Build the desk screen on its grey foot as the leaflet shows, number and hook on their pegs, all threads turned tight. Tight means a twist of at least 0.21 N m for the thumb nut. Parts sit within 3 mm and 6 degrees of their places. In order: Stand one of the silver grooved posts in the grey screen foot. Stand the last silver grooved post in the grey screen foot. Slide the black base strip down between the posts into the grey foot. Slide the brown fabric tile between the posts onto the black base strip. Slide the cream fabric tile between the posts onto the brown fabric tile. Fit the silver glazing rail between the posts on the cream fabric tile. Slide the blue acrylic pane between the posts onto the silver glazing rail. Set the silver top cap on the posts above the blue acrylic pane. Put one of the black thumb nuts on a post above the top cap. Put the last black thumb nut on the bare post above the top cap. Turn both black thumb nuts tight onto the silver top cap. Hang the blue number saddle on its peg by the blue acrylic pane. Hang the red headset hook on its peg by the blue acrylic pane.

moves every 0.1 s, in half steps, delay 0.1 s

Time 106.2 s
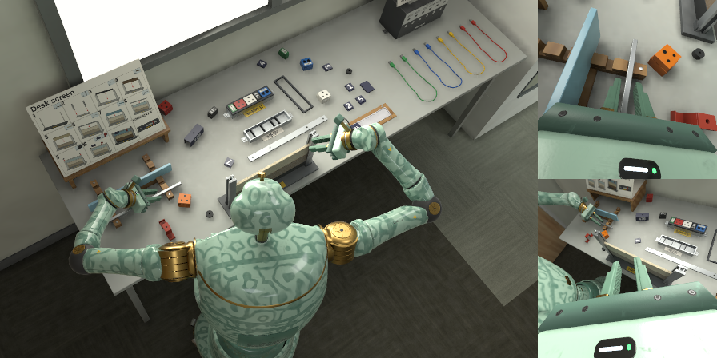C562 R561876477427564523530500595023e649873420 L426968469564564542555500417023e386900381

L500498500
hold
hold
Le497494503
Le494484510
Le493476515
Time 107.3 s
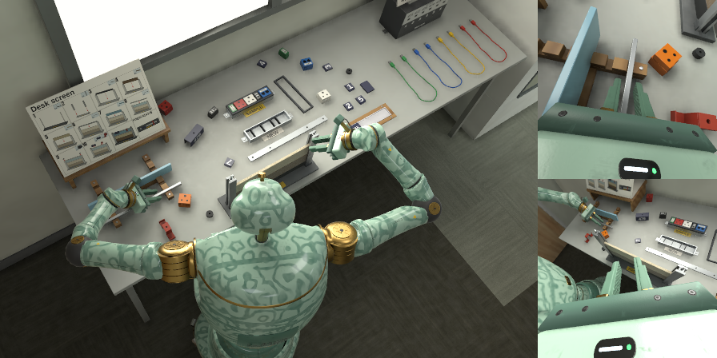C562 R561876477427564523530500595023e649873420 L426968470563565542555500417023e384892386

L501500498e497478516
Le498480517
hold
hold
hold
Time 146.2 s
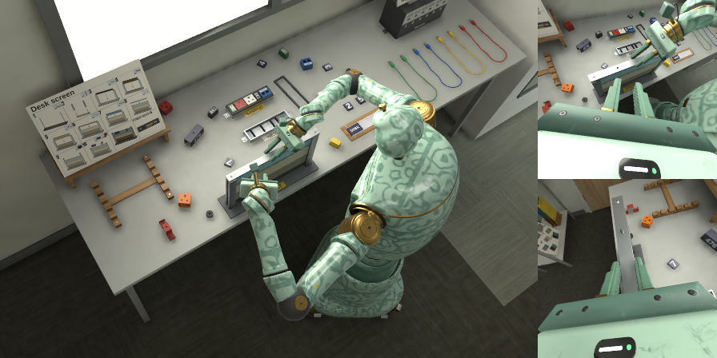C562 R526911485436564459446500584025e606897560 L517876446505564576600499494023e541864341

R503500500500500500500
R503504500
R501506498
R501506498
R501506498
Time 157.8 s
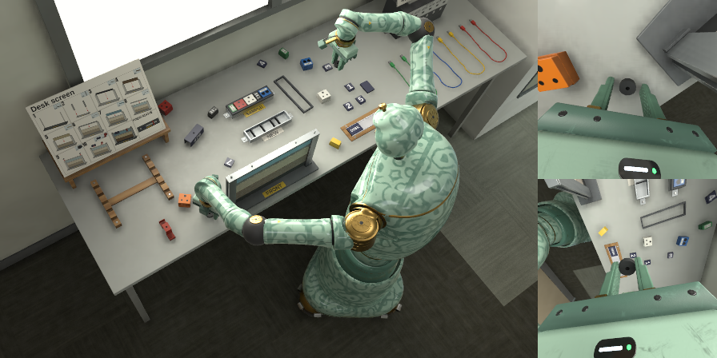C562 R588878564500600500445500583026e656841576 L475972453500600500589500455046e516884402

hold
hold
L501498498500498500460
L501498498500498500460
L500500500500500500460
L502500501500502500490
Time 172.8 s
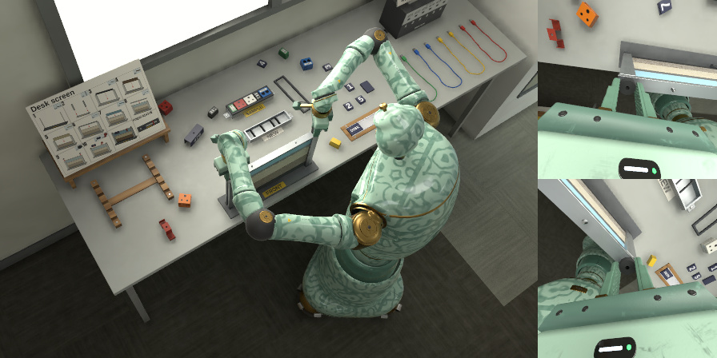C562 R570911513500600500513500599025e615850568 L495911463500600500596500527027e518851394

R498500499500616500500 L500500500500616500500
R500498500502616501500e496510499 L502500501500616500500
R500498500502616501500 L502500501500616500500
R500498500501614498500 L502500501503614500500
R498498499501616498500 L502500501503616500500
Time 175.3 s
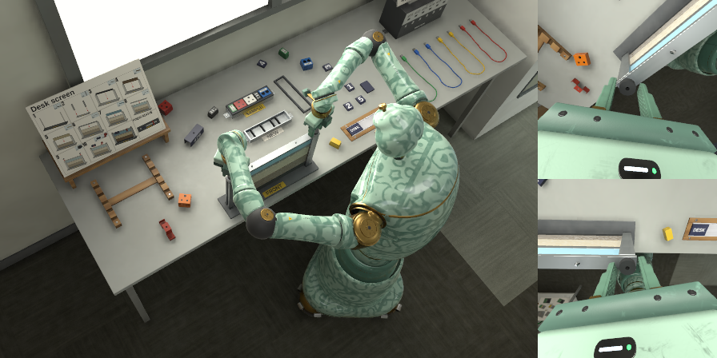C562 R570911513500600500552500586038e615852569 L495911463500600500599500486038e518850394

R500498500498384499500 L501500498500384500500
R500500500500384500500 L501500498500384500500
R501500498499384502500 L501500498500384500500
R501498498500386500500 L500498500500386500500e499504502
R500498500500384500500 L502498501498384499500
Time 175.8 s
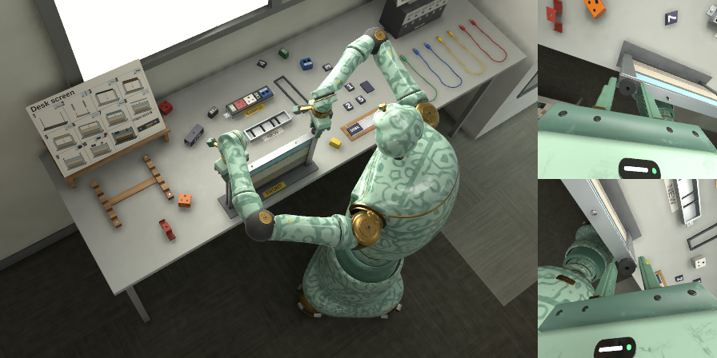C562 R570911513500600500452500588038e616848568 L495912463500600500562500579038e517853394

R500498500500384500500 L502498501498384499500
R503500500498386499500 L501500498500386500500
R502500501498384499500 L501500498500384500500
R500500500498384499500 L501498498500384500500
R501498498500384500500 L500498500500384500500
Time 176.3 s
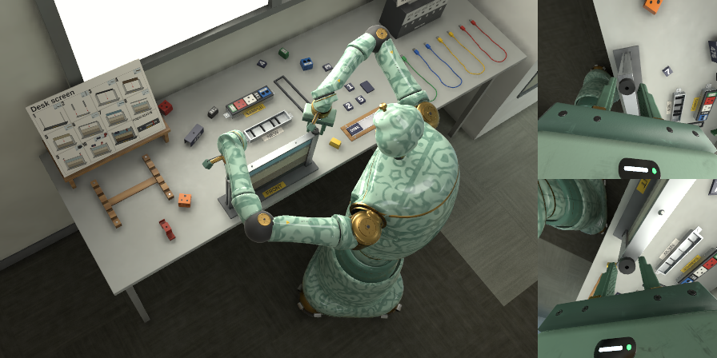C562 R570911514500600500400500502038e616845567 L495911463500600500462500593038e517856394

R501498498500386500500 L500498500500386500500
R501498498500384500500 L501500498498384499500
R500498500498384499500 L501500498498384499500
R502500501498384499500 L502500501500384500500
R502500501500384500500 L501500498500384500500
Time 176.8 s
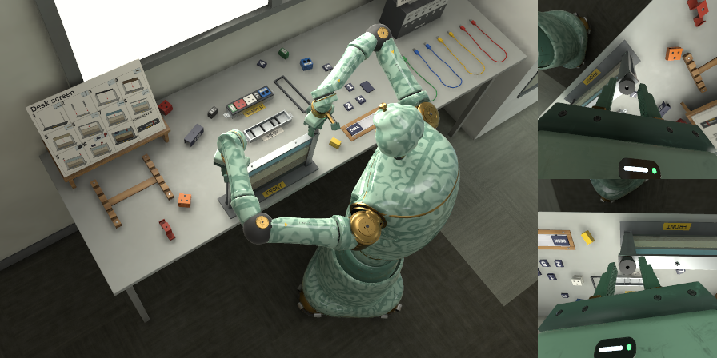C562 R570911513500600500448500415038e616842566 L495912463500600500401500514038e516859394

R501498498500384500500 L501498498500384500500
R501498498500392500500 L501498498500392500500
R500500500500432500500 L500500500501432498500
R502500501500472500500 L500500500501472498500
hold
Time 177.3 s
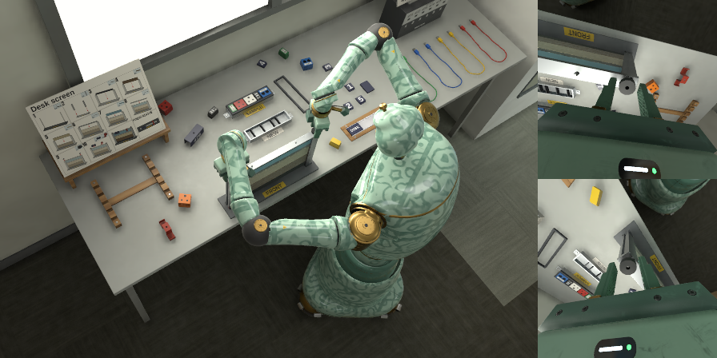C562 R570911514500600500518500402038e617841566 L494912463500600501417501445038e516862394

hold
R501498498500548500462e501494498 L503500500499548502462
R501498498500594500500 L503500500499594502500
R500500500500614500500 L500498500500614500500
R499500502502616501500 L500498500500616500500
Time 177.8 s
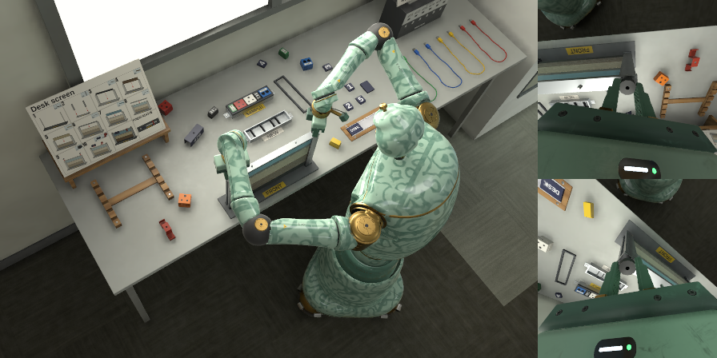C562 R570911513500600499467500406026e617841566 L495912463500600500400500494025e516860394

R499500502502616501500 L500498500502616501500
R500500503502618501500 L500498500502618501500
R500500503500618500500 L500500500502618501500
R500500503500618500500 L500500500502616501500
R500500503503616500500 L500500500502616501500
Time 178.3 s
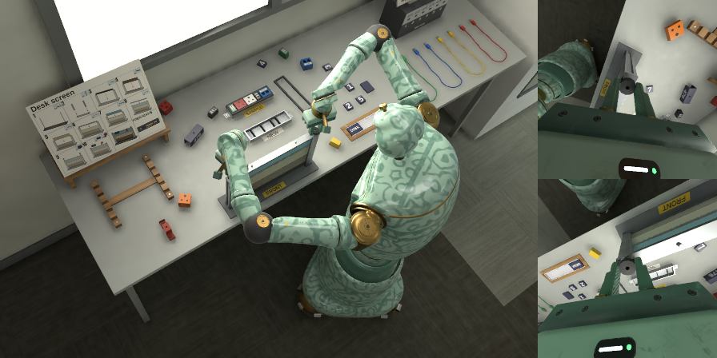C562 R570911513500600499402500482026e616844567 L495912463501600500445500583025e517857394

R500500503503616500500 L500500500502616501500
R500500503503616500500 L500500500502616501500
R500500503500616500500 L499500502502616501500
R500500503500616500500e502508504 L499500502502616501500
R502500501500618500500 L499500502503618500500
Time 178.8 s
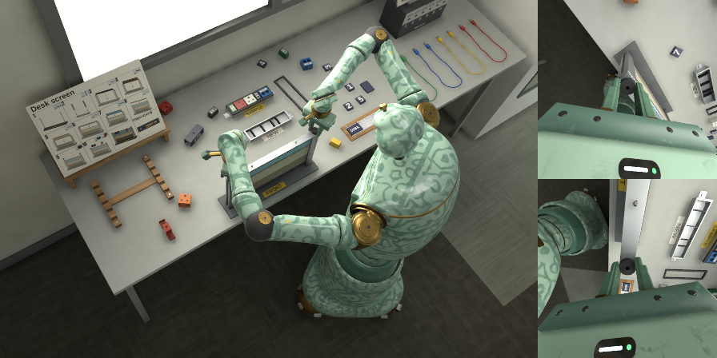C562 R570911513500600499435500576026e616847568 L495912463500600499544501590025e517853395

R502500501501616498500 L499500502503616500500
R502500501501616498500 L499500502503616500500
R502500501501616498500 L499500502503616500500
R502500501501616498500 L500500503503616500500
R502500501503616500500 L500500503503616500500
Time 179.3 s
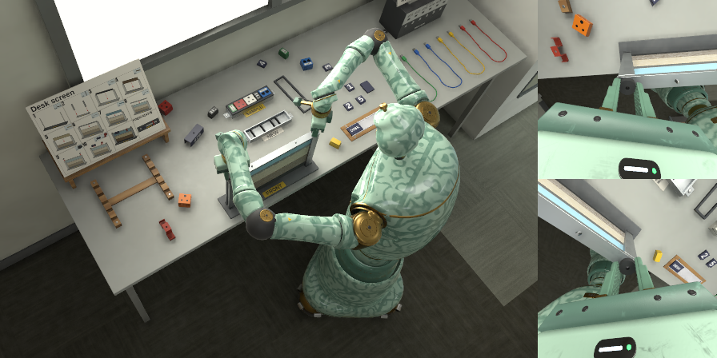C562 R570911513500600499533501594026e615851569 L495912463500600499600500507025e518851395

R503500500502616501500 L500500503503614500500
R503500500502614501500 L500500503503614500500
R501500498501614498500 L500500503503616500500
R501500498501616498500e496512502 L500500503501618498500
R501500498500616500500 L502500501503616500500
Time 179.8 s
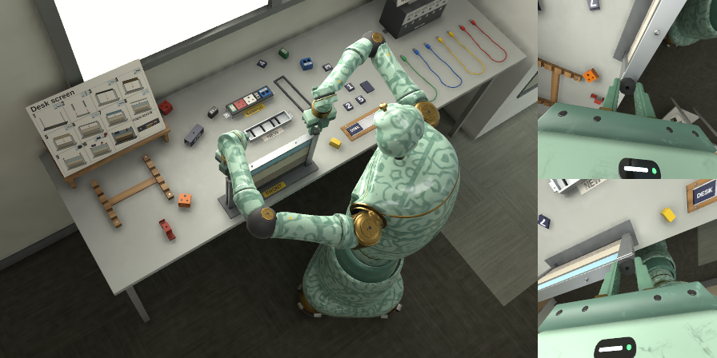C562 R570911514499600500598501519026e615855569 L495912463500600500556500417025e518849395

R501500498500616500500 L502500501503616500500
R501500498500616500500 L503500503502616501500
R501500498500616500500 L502500501502618501500
R498500499500610500500 L502500501503610500500
R498500499500570500500 L502500501501570498500
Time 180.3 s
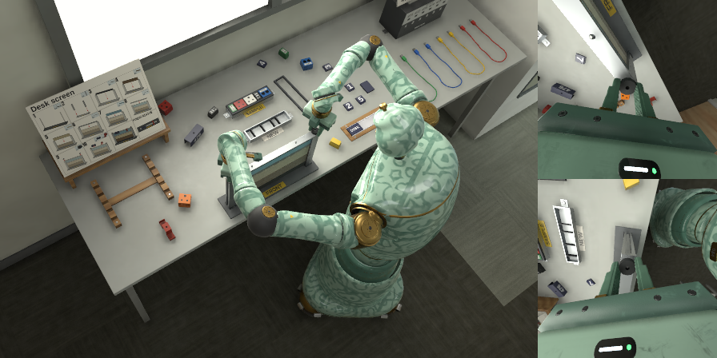C562 R570911514500600500567500425026e614861570 L495912463500600500458500409025e519847395

R498500499500526500500 L502500501501526498500
hold
hold
R500500500500452500512 L502500501501454498513
R500500500498406499500 L502500501501406498500
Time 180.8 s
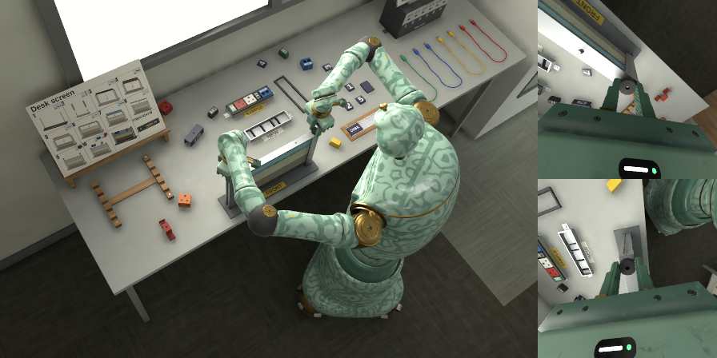C562 R570911514500600500566500425034e614861570 L495912463500600500457500410038e519847395

R500500500498384499500 L503500500501384498500
R501498498499384502500 L501498498500384500500e501498498
R503498500499384502500 L501498498500384500500
R502498501500384500500 L500498500500384500500
R500500500500386500500 L501500498500384500500
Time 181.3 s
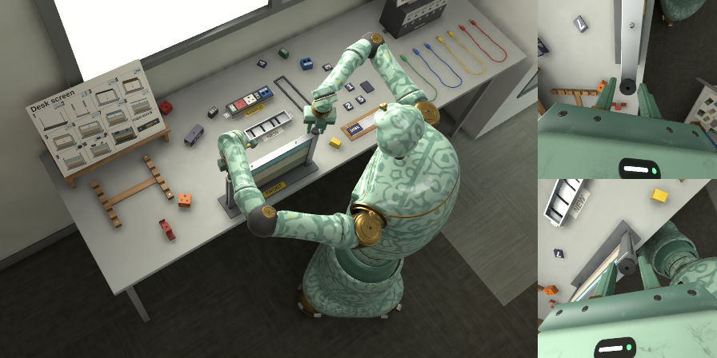C562 R570911514500600500598500520038e615855570 L495912463500600500557500418038e519848395

R500498500500384500500 L500500500500384500500
R503500500500384500500 L503498500500386500500
R501498498500386500500 L501498498500386500500
R501500498500384500500 L500498500500384500500
R500498500500384500500 L500500500501384498500
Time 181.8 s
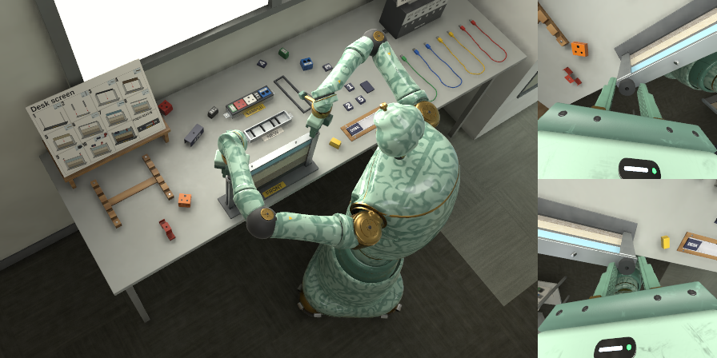C562 R570911513500600500533500594038e615851569 L495912463500600500600500507038e518850395

R502498501498384499500 L501500498500384500500
R502498501498384499500 L501500498500382500500
R500500500499384502500 L500498500500382500500
R501500498499384502500 L500498500500384500500
R500498500500384500500 L501500498498386499500
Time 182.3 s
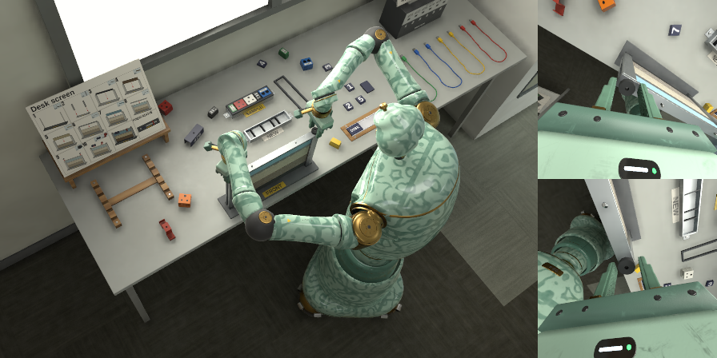C562 R570911514500600500434500576038e616847568 L495912463500600500543500590038e517853394

R501498498500384500500 L503500500498386499500
R501500498498386499500 L503500500500386500500
R502500501500386500500 L500498500500384500500
R502498501500384500500 L500498500500382500500
R501498498500384500500 L501500498500384500500
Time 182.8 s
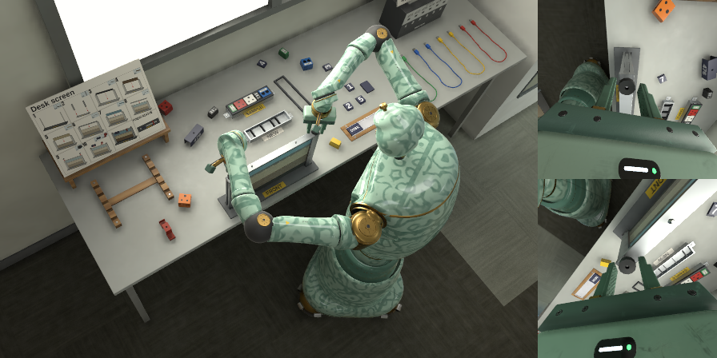C562 R570911514500600500402500482038e617844567 L495912463500600500444500583038e517856394

R501498498498384499500 L501500498500386500500
R500500500498384499500 L501498498500386497500
R500500500500386500500 L500498500500384497500e499506502
R500500500500384500500 L500498500500384500500
R503498500500384500500 L501500498500384500500
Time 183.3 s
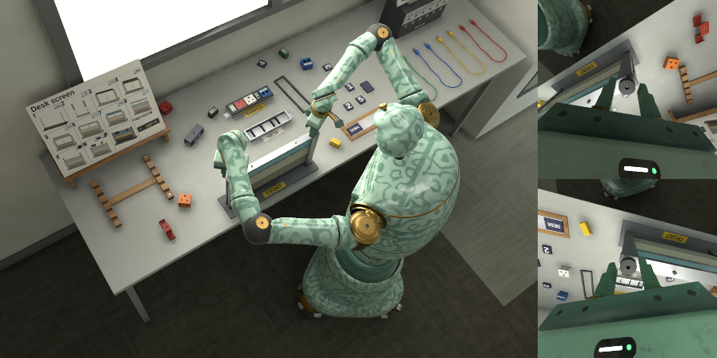C562 R570911514500600500466500406038e617842566 L495912463500600500400500494038e516859394

R503498500500390500500 L501500498500390500500
R501500498500430500500 L501500498498430499500
R500500500500474500500 L502498501500474500500
L502498501500496500500
hold
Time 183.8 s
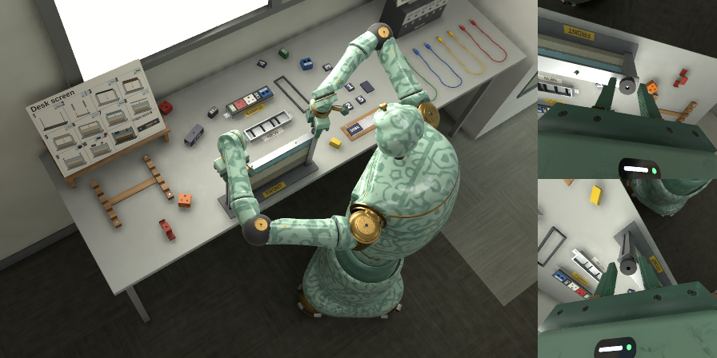C562 R570911514500600500518500402038e617841566 L495912463500600500417500444038e516861394

R501498498500508500462 L501500498500508500462
R501498498500546500500e500496497 L501500498500546500500
R501500498500590500500 L501500498500590500500
R500500503503612500500 L501500498500612500500
R500500503503618500500 L501500498500616500500
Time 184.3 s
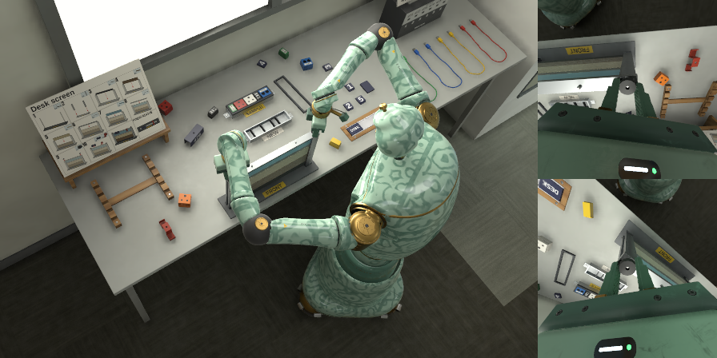C562 R570911513500600499467499406027e617841566 L495912463500600500400500493027e516859394

R500500503502618501500 L501500498500616500500
R500500503502616501500 L500500500502616501500
R502500504503616500500 L500500500502618501500
R502500504503618500500 L498500499502618501500
R502500504503618500500 L498500499500616503500
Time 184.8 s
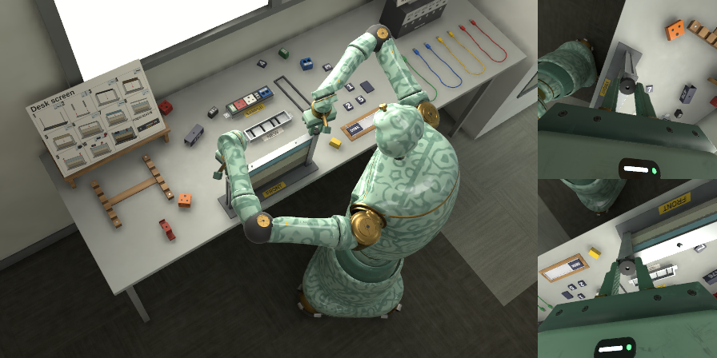C562 R570911513500600499402500481027e616844567 L495912463501600500444500583027e517856394

R502500504503620500500 L498500499500616503500
R502500504501618498500e500506503 L497500500500616503500
R502500504501616498500 L499500502503616503500
R502500504501616498500 L499500502503616503500
R503500503501618498500 L499500502503618503500
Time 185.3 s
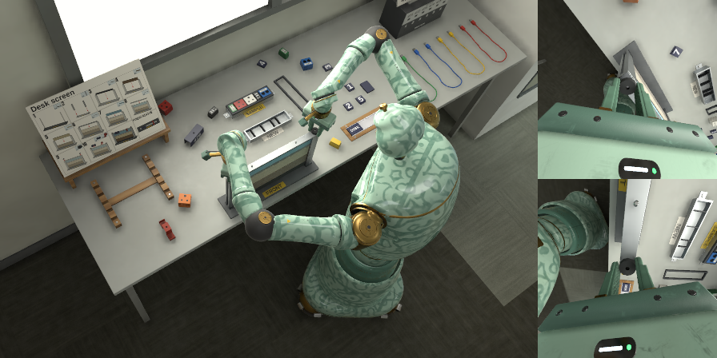C562 R570911513500600499434500575027e616847568 L495912463501600499544500590027e517853394

R503500503501618498500 L499500502502618501500
R503500503501618498500 L499500502502616501500
R503500503501618498500 L500500503503614500500
R503500503501618498500 L500500503503616500500
R504500501501618498500 L500500503503616500500
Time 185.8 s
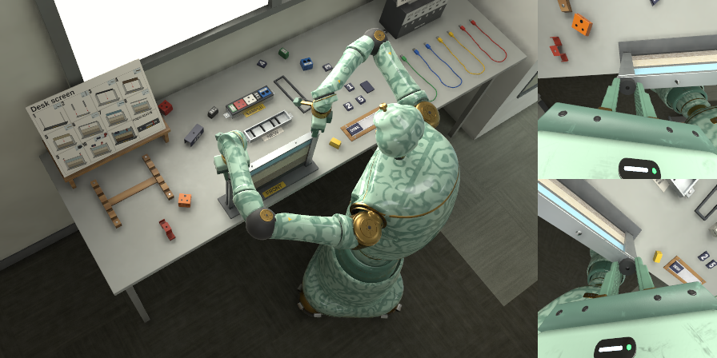C562 R569911513499600499533501595027e616851569 L495912463500600499600500507027e518850395

R504500501501618498500e496508499 L500500503503616500500
R503500500501618498500 L502500504503618500500
R503500500501616498500 L502500504503618500500
R503500500501616498500 L502500504503616500500
R503500500501616498500 L503500503502616501500
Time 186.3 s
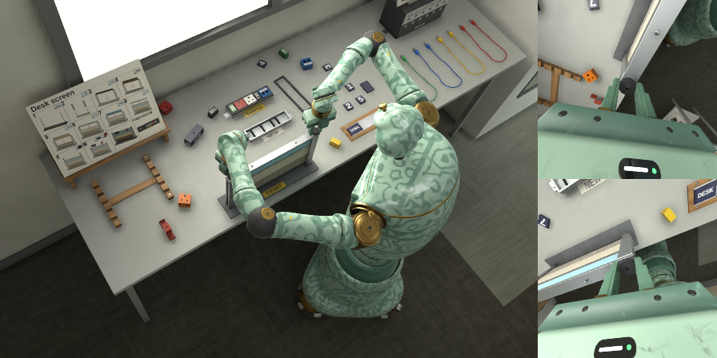C562 R570911514499600500598501519027e615855570 L494912463500600500556500417027e518849395

R503500500501616498500 L503500503502616501500
R501500498498616499500 L503500503502616501500
R501500498498616499500 L503500503503616500500
R500500500498608499500 L503500503501608498500
R500500500500568500500 L503500503501570498500
